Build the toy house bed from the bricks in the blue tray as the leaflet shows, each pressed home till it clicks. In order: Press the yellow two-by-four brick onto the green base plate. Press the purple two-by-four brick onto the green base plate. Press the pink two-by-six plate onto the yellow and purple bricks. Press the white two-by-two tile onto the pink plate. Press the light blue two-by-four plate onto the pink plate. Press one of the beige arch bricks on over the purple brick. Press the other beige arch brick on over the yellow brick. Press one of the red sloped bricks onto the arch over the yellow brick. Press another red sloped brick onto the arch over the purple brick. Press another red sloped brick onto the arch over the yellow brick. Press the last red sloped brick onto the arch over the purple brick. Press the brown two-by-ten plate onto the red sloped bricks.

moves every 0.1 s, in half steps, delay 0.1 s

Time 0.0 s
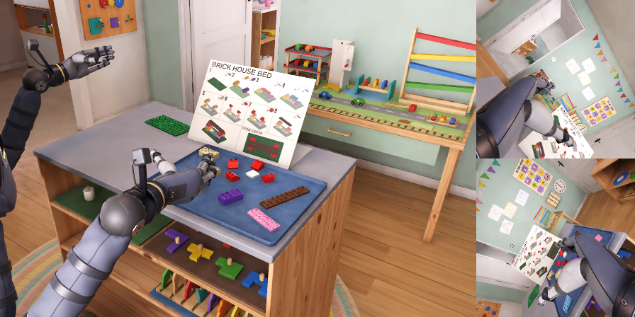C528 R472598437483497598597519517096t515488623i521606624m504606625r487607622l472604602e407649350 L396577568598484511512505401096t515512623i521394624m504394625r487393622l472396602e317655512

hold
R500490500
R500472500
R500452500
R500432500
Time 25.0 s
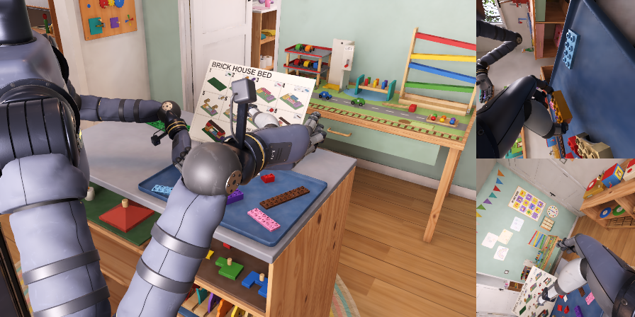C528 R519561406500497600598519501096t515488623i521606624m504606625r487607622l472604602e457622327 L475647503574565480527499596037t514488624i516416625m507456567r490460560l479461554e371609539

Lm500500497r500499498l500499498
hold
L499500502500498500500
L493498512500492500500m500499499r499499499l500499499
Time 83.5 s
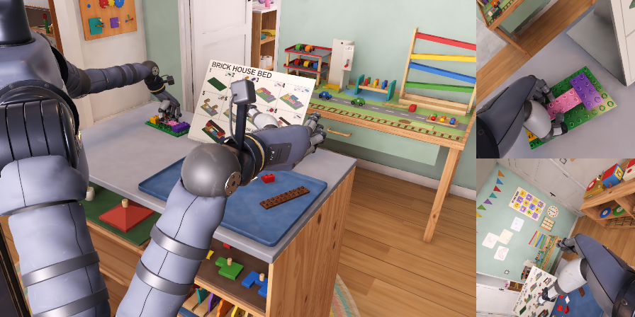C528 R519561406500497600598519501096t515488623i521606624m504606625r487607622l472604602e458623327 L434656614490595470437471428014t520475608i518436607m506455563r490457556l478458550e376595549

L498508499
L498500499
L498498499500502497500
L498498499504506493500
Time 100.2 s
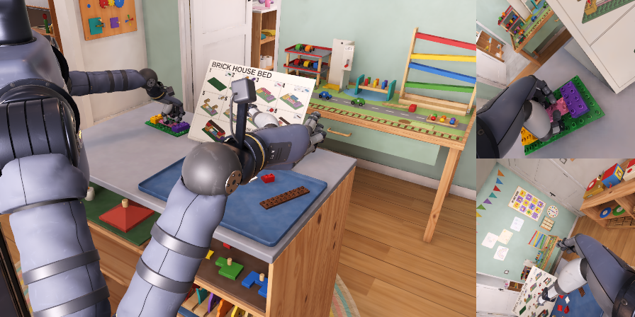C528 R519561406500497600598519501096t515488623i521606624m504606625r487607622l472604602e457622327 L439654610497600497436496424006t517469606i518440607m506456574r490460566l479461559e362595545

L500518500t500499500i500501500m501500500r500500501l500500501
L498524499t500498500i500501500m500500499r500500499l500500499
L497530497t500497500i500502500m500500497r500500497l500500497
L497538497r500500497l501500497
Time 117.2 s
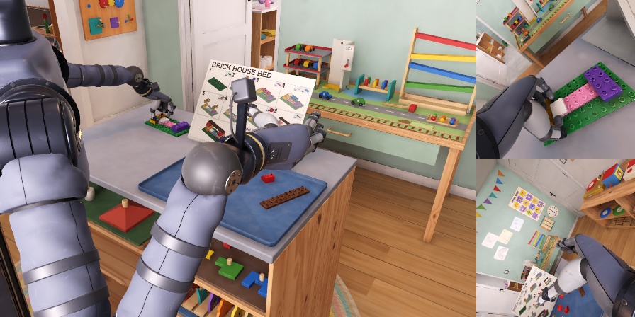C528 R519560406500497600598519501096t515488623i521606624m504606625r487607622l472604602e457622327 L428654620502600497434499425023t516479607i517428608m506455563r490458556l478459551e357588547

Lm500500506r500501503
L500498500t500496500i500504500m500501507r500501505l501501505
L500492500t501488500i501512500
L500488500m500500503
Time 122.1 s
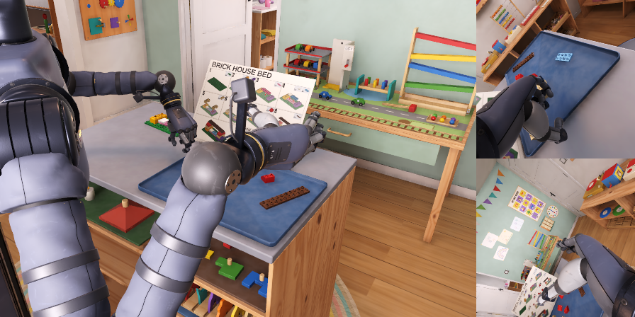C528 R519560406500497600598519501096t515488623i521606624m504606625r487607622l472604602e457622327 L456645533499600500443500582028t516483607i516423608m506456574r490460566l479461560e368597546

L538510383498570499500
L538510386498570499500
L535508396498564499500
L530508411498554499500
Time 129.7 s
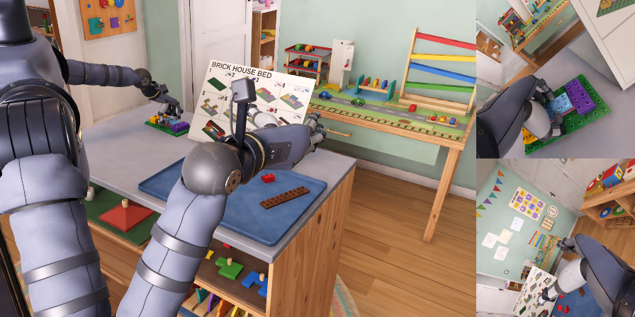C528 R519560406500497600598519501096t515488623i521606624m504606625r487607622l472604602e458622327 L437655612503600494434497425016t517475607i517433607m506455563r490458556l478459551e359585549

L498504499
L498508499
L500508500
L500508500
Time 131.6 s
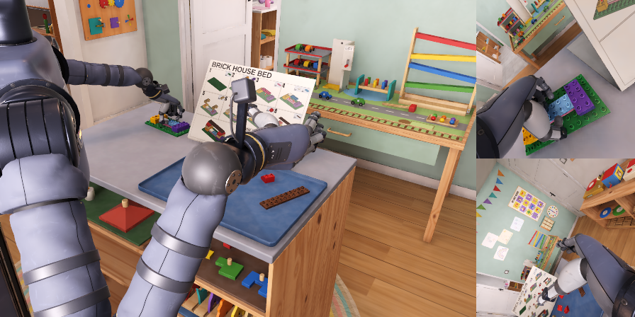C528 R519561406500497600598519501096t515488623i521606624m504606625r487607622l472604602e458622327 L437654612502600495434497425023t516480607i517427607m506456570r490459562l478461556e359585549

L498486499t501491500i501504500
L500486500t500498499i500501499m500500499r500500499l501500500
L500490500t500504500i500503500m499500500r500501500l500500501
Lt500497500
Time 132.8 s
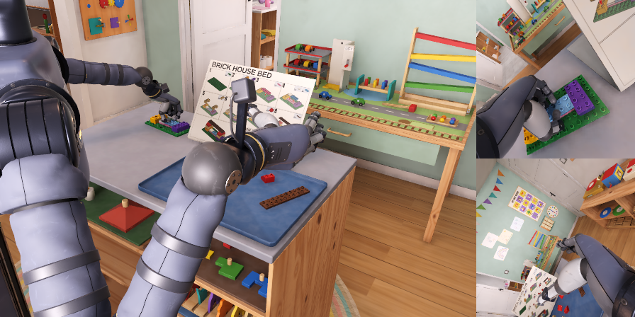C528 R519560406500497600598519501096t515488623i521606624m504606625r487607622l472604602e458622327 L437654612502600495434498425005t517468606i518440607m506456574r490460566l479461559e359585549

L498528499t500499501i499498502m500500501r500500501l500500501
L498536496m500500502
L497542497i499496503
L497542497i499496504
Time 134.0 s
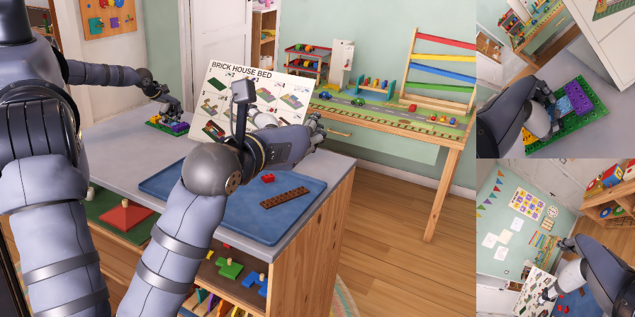C528 R519561406500497600598519501096t515488623i521606624m504606625r487607622l472604602e458622326 L438654612502600495434498425006t517468608i517437610m506456574r490460566l478461560e359585549

Lt501499498i501503498
R500500500
Li501503498
L500498500t500504500i500497498
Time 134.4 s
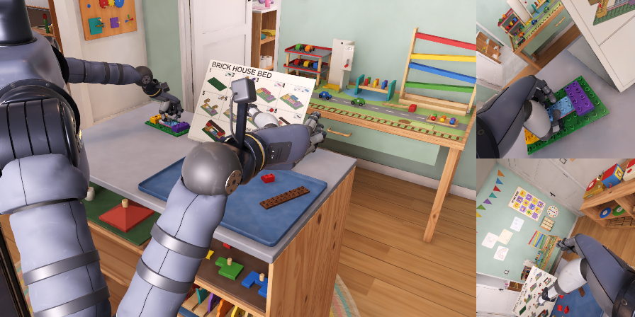C528 R519560406500497600598519501096t515488623i521606624m504606625r487607622l472604602e458622326 L438652612502600495434497425006t517468607i518437610m506456574r490460566l478461560e359584549

L500488500t499512500i498488498
L499476502t498518504i497482503
L500472500t498514503
L501474498t499509503
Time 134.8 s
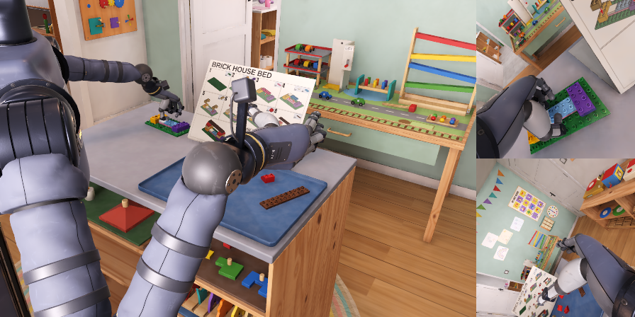C528 R519560406500497600598519501096t515488623i521606624m504606625r487607622l472604602e458622327 L437650612502600495434497425021t517478608i516427609m506456574r490460566l478461560e358582550

L500484500
hold
hold
hold
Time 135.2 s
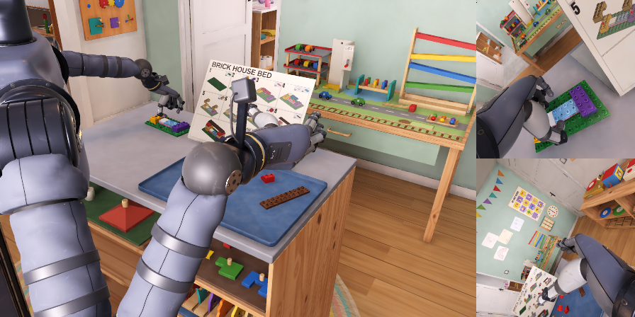C528 R519560406500497600598519501096t515488623i521606624m504606625r487607622l472604602e458622327 L437646612502600495434497425034t516487611i515420611m506456574r490460566l478461560e357579550

Li500499501
Lt500504506i499493508
Lt503512512i499484513
Lt498520512i500480510
Lt497519506i501485504
Lt498513501i501492500
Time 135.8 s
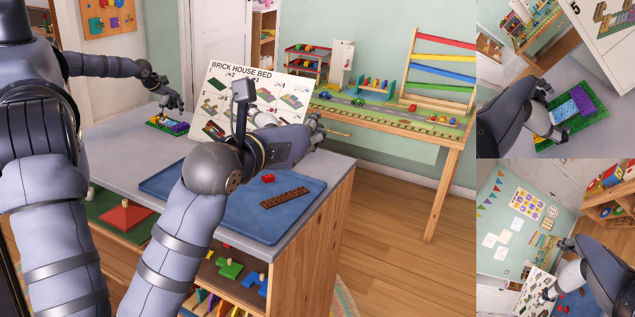C528 R519560406500497600598519501096t515488623i521606624m504606625r487607622l472604602e458622327 L437646612502600495434497425055t517499623i514402624m506456574r490460566l478461560e357579550

hold
hold
hold
L502480494502502501500t500489501i500508501
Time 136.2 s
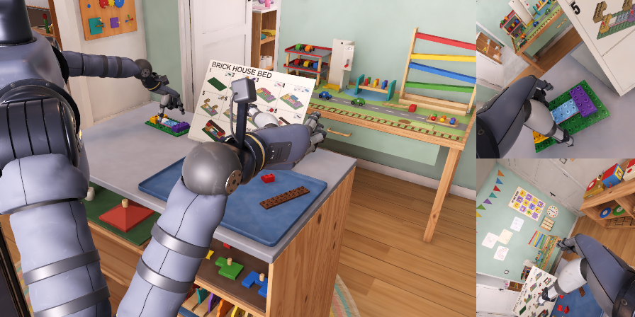C528 R519560406500497600598519501096t515488623i521606624m504606625r487607622l472604602e458622327 L437646612502600495434497425071t515512623i515395624m506456574r490460566l478461560e357579550

L504464483505510504500i500512501
L514464452511528509500t500486501i500512501e488452505
L524476418517546514500t500488500i500508499e480476496
L531484398523558516500t500488500i500509499e473502488
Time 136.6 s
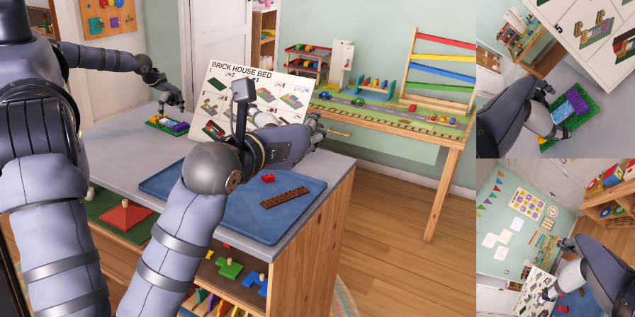C528 R519560406500497600598519501096t515488623i521606624m504606625r487607622l472604602e457622327 L440640605497600501424498435051t515499624i515408626m506456574r490460566l478461560e355572551

L534488390527564515500t500487500i500511500e479514488
L543492393528566510500t500488500i500512500e491502495
L549498398530566507500t500490500i500512500e509478508
L558502405531564503500t500491500i500512500e536426525
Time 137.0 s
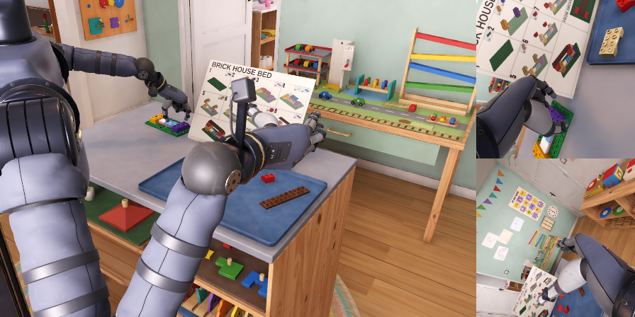C528 R519560406500497600598519501096t515488623i521606624m504606625r487607622l472604602e457622327 L449638580494596529401499484027t515482625i515423625m506456574r490460566l478461560e352571550

L563504412533564499500t500492500i500512500e570382538
L566512415529566496500t500491500i501512500e591400532
L570518413526566493500t500490500i501511500e586450522
L570518420525562489500t500490500i500505500e575484516
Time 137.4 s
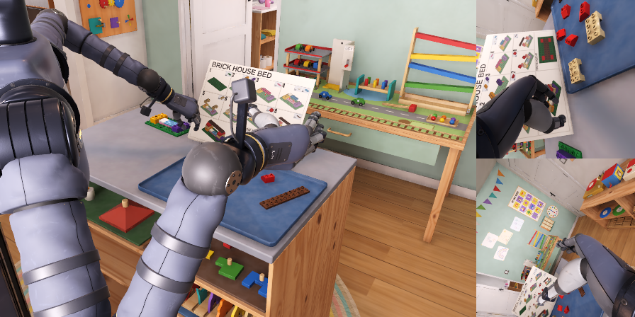C528 R519561406500497600598519501096t515488623i521606624m504606625r487607622l472604602e457622327 L463639564512587547404499527012t515473625i515436626m506456574r490460566l478461560e364554555

L562514435522556487500t500496500i500504500e562502510
L546510455516542487500e547502506
L532506474511526491500t500495498i501508498m500500499r500500499l501500499e536498504
L516502490504512495500t500499500i500501500m499500500l501500500
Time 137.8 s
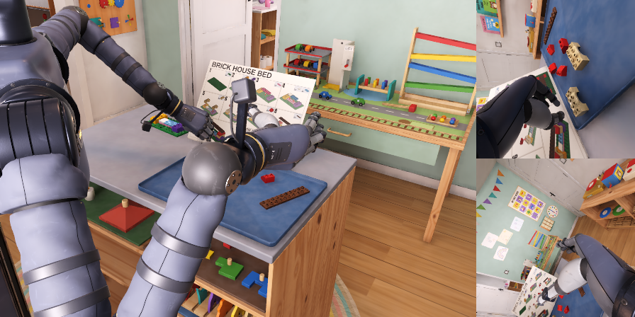C528 R519560406500497600598519501096t515488623i521606624m504606625r487607622l472604602e457622327 L475641551537578551420499560003t515467625i516441626m506456574r490460566l478461560e379552558

L504502498t500499500m500500501
Lm500500501
hold
Li500499500
hold
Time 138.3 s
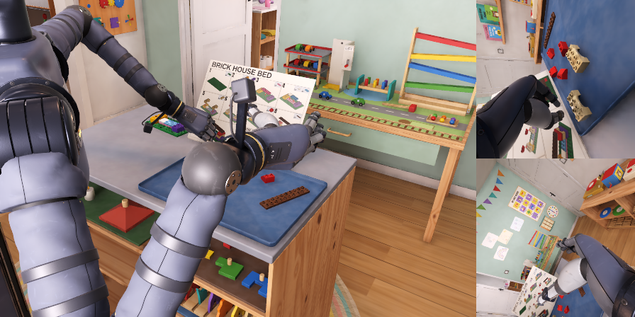C528 R519561406500497600598519501096t515488623i521606624m504606625r487607622l472604602e457622327 L477642550540577550422500562001t515465624i516442626m506456575r490460566l479461560e382551558

L500508500
L499526502
L500536503
L502530501
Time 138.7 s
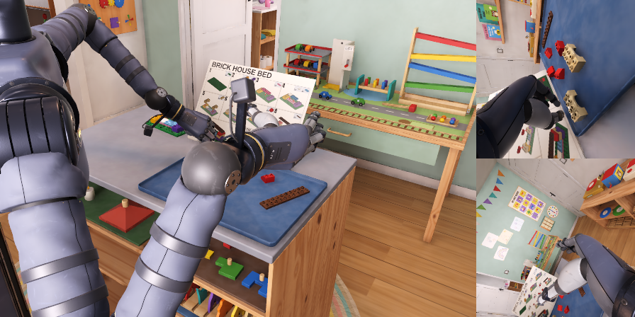C528 R519560406500497600598519501096t515488623i521606624m504606625r487607622l472604602e457622327 L477645550540577550422500562001t515465624i516442625m506456575r490460566l479461560e385550558

L501520498e549480494
L500512497e539482494
L501506496e531486494
L506502492e535488493
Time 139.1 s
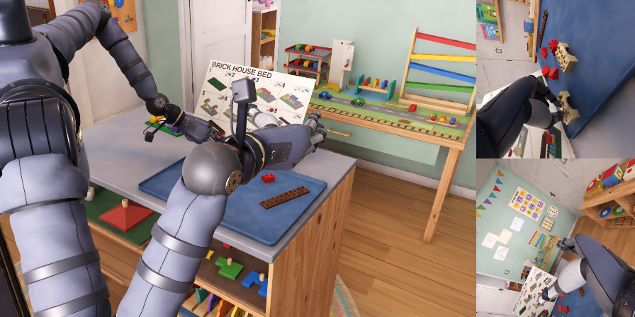C528 R519561406500497600598519501096t515488623i521606624m504606625r487607622l472604602e457622327 L477649550540577550422500562001t515465624i516442625m506456575r490460566l479461560e396546557

L514502486e542484491
L520500480e554482485
L518500479e553482484
L515500482e547484485
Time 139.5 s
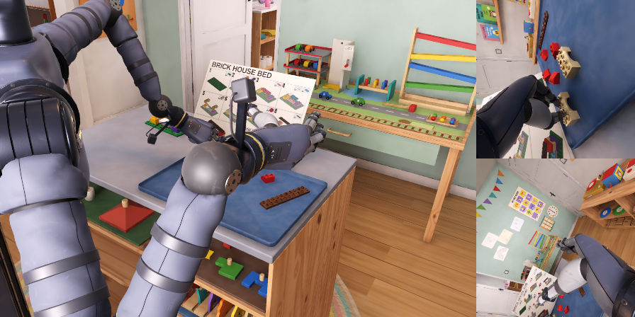C528 R519560406500497600598519501096t515488623i521606624m504606625r487607622l472604602e458622327 L480649547540577550422500562001t515465624i516442625m506456575r490460566l479461560e405543555

L510498488e534488487
L504496495e512490495
L500486500e497488497
L499476502e493480496
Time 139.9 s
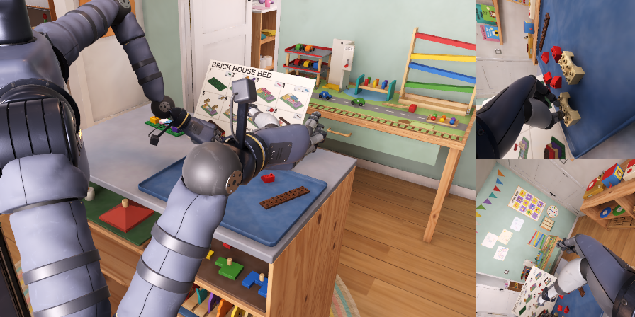C528 R519561406500497600598519501096t515488623i521606624m504606625r487607622l472604602e457622327 L482649544540577550422500562001t515465624i516442625m506456575r490460566l479461560e412540552

L500466500
L500456500
L500462500
L500482500
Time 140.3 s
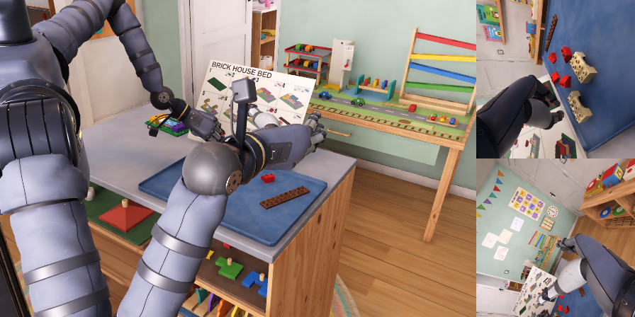C528 R519560406500497600598519501096t515488623i521606624m504606625r487607622l472604602e458622327 L482641545540577550422500562001t515465624i516442625m506456575r490460566l479461560e409534551

hold
hold
hold
L502502501488500508500t500504500i499495500
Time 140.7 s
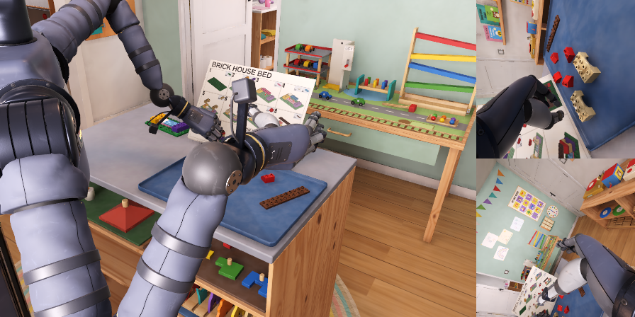C528 R519561406500497600598519501096t515488623i521606624m504606625r487607622l472604602e458622327 L482640545540577550422500562001t515465624i516442625m506456575r490460566l479461560e408532551

L502504504476500519500t500512500i499487500
L505508507463500529500t500520500i499479500
L505510509454500537500t500525500i499475500
L500510513459498533500t500523500i500478500
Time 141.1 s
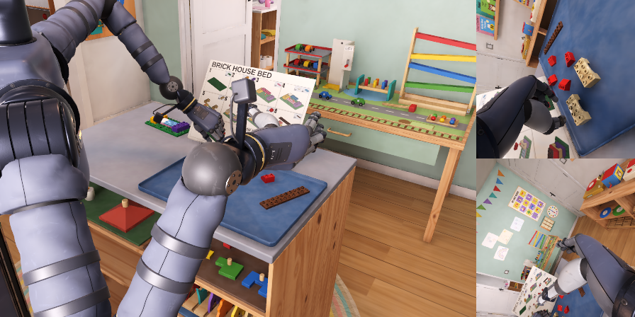C528 R519560406500497600598519501096t515488623i521606624m504606625r487607622l472604602e458622327 L483642545526591532422500562024t515480625i515426626m506456575r490460566l479461560e402536554

L498506512469498524500e499532507
L500502503481500513500e514504499
hold
hold
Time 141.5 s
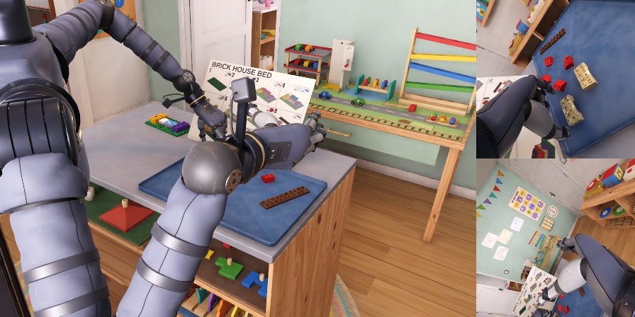C528 R519561406500497600598519501096t515488623i521606624m504606625r487607622l472604602e457622327 L482643546511599513421500562051t515499624i515408626m506456575r490460566l479461560e400544556

hold
L498516499e515498497
L500530497500502500500e536490491
L500534500e548484486
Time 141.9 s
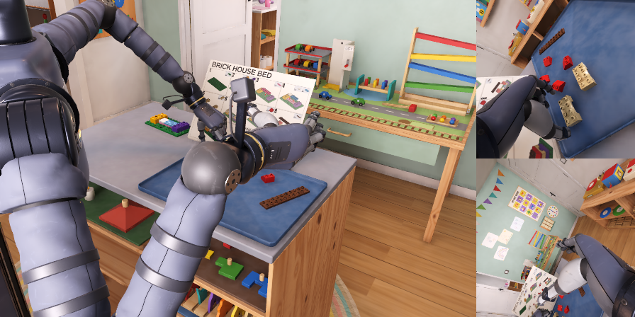C528 R519560406500497600598519501096t515488623i521606624m504606625r487607622l472604602e457622327 L482645545511599513421500562052t515499624i515408626m506456575r490460566l479461560e401543556

L500528500e550486484
L500522500e545486483
L497522497499500502500e555484478
L498520499e567482470
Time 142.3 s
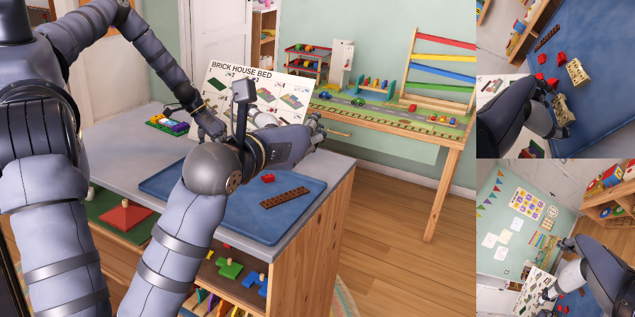C528 R519561406500497600598519501096t515488623i521606624m504606625r487607622l472604602e458622327 L482651545511599513422500562052t515499624i515408626m506456575r490460566l479461560e411541552

L503512503503500500500e550484474
Le520492488
hold
L497500503
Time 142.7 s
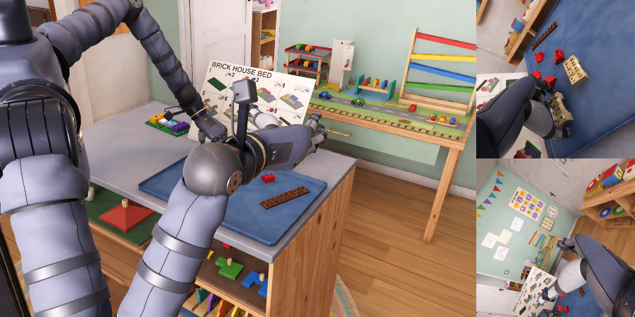C528 R519561406500497600598519501096t515488623i521606624m504606625r487607622l472604602e457622327 L482654545510598514422499563052t515499624i515408626m506456575r490460566l479461560e421538548

L499500502
Lt500499500i500501500
Lt500490500i500509500
Lt500488500i500511500
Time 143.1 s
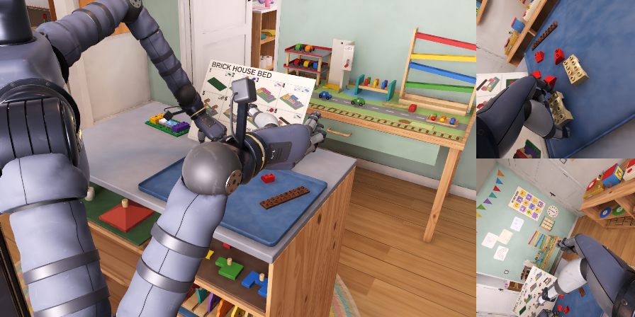C528 R519561406500497600598519501096t515488623i521606624m504606625r487607622l472604602e457622327 L482654546510598514422499563051t515498624i515409626m506456575r490460566l479461560e421538548

Lt500489500i500510500
Lt500499500i500503500
Lt501490499i501511499m500500498r500500499l500500499
Lt501479497i502522497m500500497r500500497l500500497
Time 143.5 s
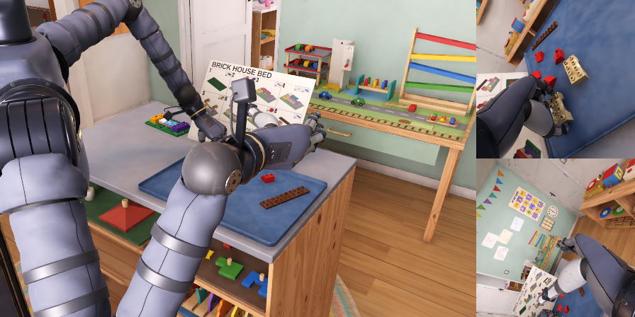C528 R519560406500497600598519501096t515488623i521606624m504606625r487607622l472604602e457622327 L482654546510598514422499563040t515491625i515416626m506456575r490460566l479461560e421538548

L500500500t502471495i503528495m500500497
Lm500500497r500500497l501500497
L500490500t502469495i503530494m500500497r500500497l501500498
L500476500m500500497l500500498
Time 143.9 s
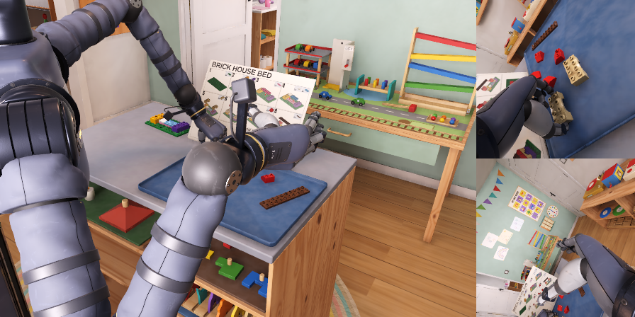C528 R519560406500497600598519501096t515488623i521606624m504606625r487607622l472604602e457622327 L482654546510598514422499562038t515489624i516417625m506456571r491460562l479461556e421538548

L500466500m500500497r500500497l500500498e480478502
L500464497
L500476500m500500497r499500497l500499498
L500490500
